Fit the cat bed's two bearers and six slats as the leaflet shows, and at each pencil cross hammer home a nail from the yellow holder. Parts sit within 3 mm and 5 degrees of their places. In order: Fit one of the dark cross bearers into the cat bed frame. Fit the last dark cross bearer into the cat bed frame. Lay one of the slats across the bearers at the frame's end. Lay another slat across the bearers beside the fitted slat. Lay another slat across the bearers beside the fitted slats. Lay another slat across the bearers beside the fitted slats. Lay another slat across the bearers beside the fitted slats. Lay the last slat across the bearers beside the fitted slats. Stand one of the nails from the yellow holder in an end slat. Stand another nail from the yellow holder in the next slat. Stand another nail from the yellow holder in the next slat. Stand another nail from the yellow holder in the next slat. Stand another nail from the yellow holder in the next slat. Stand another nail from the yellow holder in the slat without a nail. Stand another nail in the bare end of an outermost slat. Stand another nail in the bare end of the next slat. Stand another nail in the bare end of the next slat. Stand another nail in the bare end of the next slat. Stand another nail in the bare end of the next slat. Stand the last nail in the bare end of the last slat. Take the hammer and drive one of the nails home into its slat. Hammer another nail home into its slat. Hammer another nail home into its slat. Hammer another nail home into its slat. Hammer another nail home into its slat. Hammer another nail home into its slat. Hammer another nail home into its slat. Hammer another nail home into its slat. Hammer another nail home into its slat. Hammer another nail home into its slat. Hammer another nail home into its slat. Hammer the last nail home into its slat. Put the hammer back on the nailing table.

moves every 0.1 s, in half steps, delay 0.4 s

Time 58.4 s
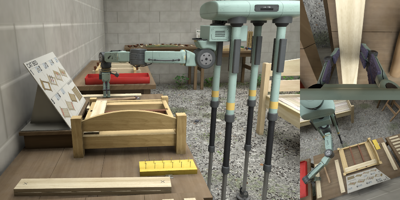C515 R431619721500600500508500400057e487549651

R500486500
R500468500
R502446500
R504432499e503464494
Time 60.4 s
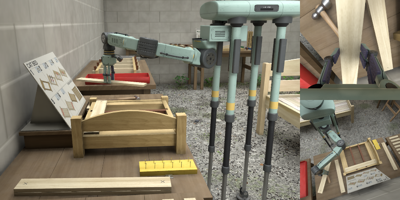C515 R443586678499600500462500408056e501533608

R520498388498536500500e560508439
R520498388498536498500e559506447
R520496388498536500500e561512449
R517496391500534500500e560508455
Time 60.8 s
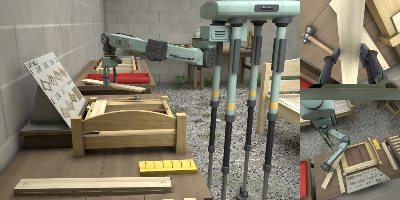C515 R447586655500600500439500421056e513534593

R519498392500534500500e557508460
R520498390498534498500e556508464
R520496390498534500500e554510468
R518496387498536500500e553506472
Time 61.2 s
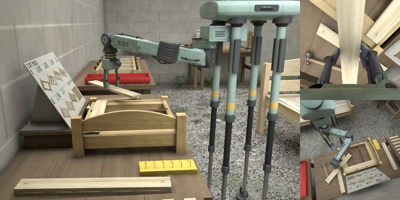C515 R451585632500600500421500439056e525536581

R520498390500534500500e550506476
R520498390500534500500e546506479
R515502391500532500500e537508484
R509506392498528500500e530508489
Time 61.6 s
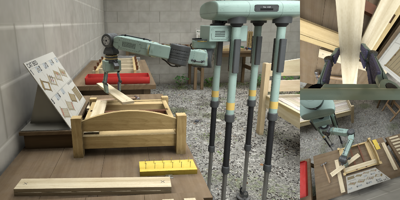C515 R455585609500600500408500461056e537538573

R503516393498518500500e517512493
R497520406e507510497
R495518430e498504500
R495512455
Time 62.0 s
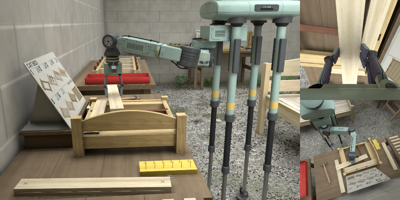C515 R459585586500600501401500485056e547540569

R495506479
hold
hold
hold
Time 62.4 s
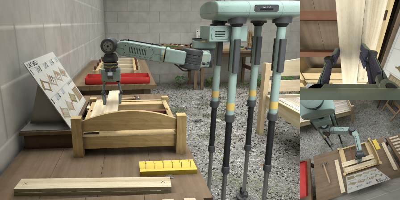C515 R460589567500600501400501493056e549542568

R501508494499500508500
R502520488496500515500
R502526488496500515500
R499526492498500512500
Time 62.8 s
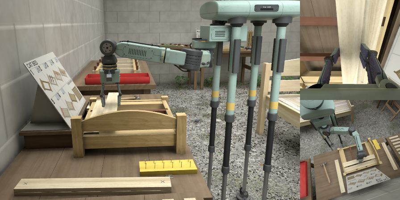C515 R459590564500600500400500493056e548543568

R499524496499500506500
R500520498
R499514504
R499508508
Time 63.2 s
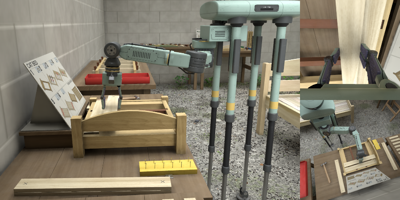C515 R459593562492600498401492493056e553546566

R498502510
R498498510
R499498506
hold
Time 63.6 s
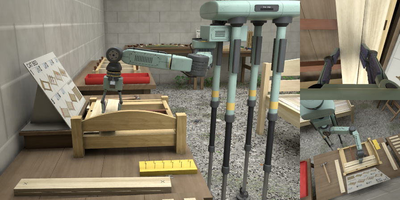C515 R459598562490599497401490493056e555549565

hold
R500504502502500500500
R500506500504500501500
R496506499
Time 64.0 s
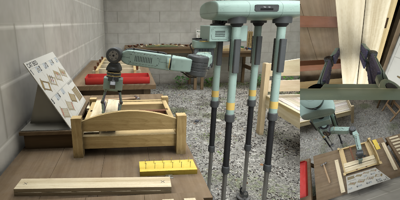C515 R459598563490599497401490493056e555549565

R494500499
hold
hold
hold
R500500500502500500511
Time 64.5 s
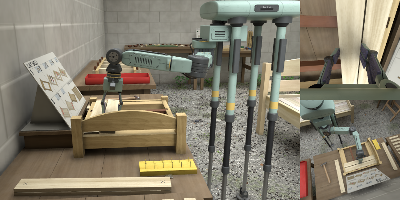C515 R459599563490599499401490493056e555550565

hold
R500500500500500500500
hold
hold
hold
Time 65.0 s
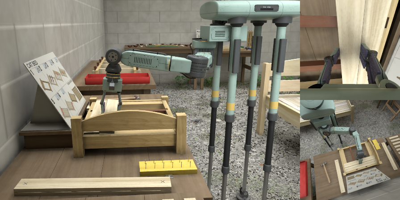C515 R458599563490599499401489493058e554550566

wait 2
R500484500e502486500
R500470500e498478502
R497460508500494500500e493476503
R493464521500486500500e487480504
R487472543502476500500e483478505
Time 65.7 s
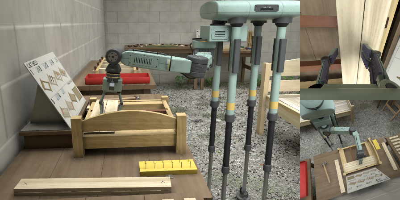C515 R458599563490599499401489493068e554550566

R482484560502468498500e476488508
R479492570503464496500e470490511
R477494571502462498500
R479498566502462498500
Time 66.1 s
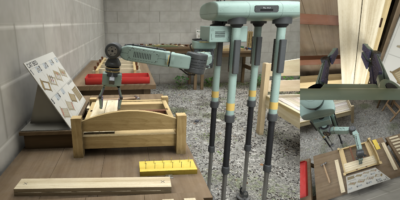C515 R457592564489599499401489488068e553546566

R482498560502462498500
R482500560502464498500
R480500564502462498500e465492517
R479500568502462498500e460488520
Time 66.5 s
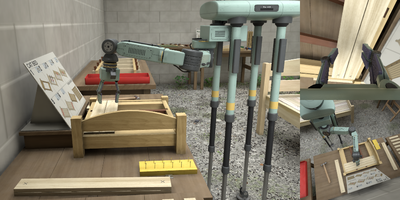C515 R453590578491600498407491464068e548543568

R478500572504462499500
R478500572504462499500
R477500571502462498500
R479500570502464498500e453492529
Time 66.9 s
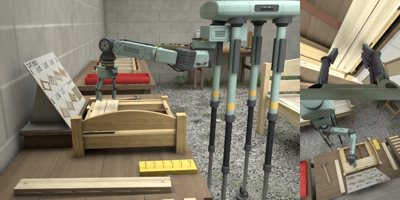C515 R449590590493600497420492440068e541542571

R478500572502462498500e457490530
R479500570504462499500e459492530
R479502568504462499500
R480504564502462498500
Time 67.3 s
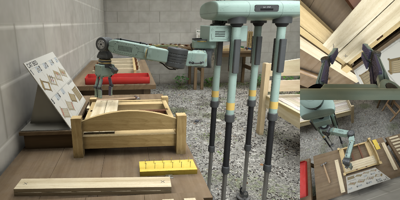C515 R445589605495600497439494421068e532542576

R480508562502462498500
R480512564502462498500
R479516566502462498500e462500536
R479520568502464498500
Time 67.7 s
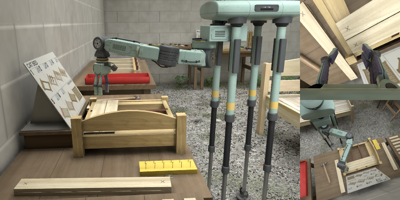C515 R440590619497600498463497407068e523540582

R482522562502468498500
R487520544502476500500
R491514529502484500500
R496508514502492500500
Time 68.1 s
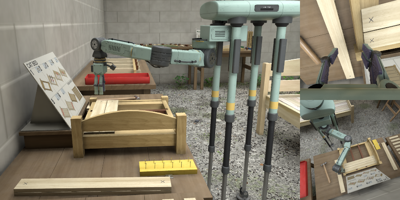C515 R436592632499600499489499401068e515541589

hold
hold
hold
R498510500
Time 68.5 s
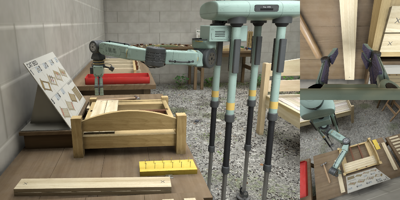C515 R433596642500600500508500400068e509543595

R494524497
R488542496
R486552496e493522505
R490552498500502500500e495518505
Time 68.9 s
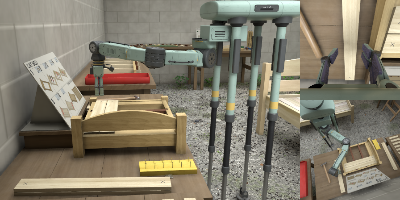C515 R433596643500600500509500400068e509543595

R494544499
R498538500
R498530500
R500532500
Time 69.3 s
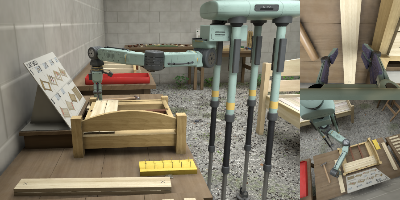C515 R431605642500600500508500400068e508547595

R500528500
R500516500
hold
R500500500
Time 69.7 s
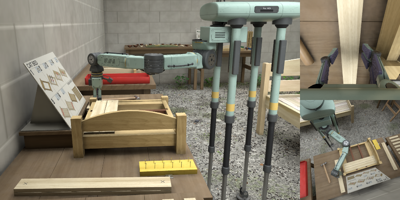C515 R430613642500600500508500400068e508551596

R500500500500500500477
hold
hold
hold
hold
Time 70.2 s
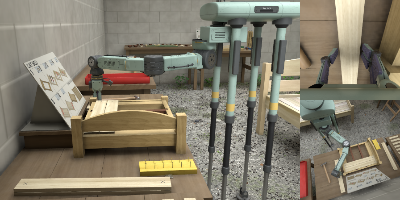C515 R430616642500600500508500400068e508553596

hold
hold
hold
R500484500e500484500
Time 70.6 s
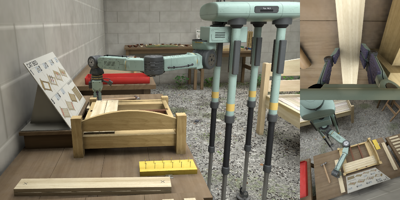C515 R430616642500600500508500400057e508553596

R502468500
R510450500
R524442500
R549434498
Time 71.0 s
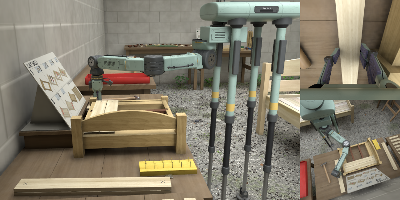C515 R430616642500600500508500400056e508553596

R573434498e541466458
R588434496e552458452
R590438492
R582446481500506498500
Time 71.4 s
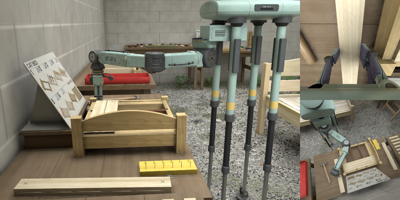C515 R432607642500600500508500400056e509548594

R568456468500514498500
R544472463500526498500
R528482462500534498500
R519490458500538498500e529502480
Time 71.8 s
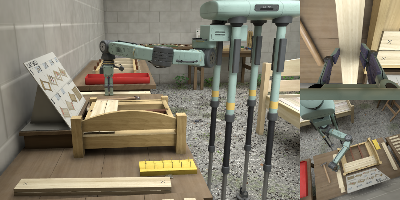C515 R449594641499600500508500400056e519541585

R516494452500538498500e534500479
R514496448498538500500
R512496447498538500500
R510496447500538500500
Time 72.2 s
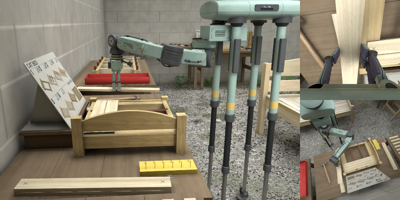C515 R459587635499600500491500400056e529539578

R510498447500536500500
R510498447500536500500e533504483
R512498447498538500500e533498485
R512496447498538500500e537486486
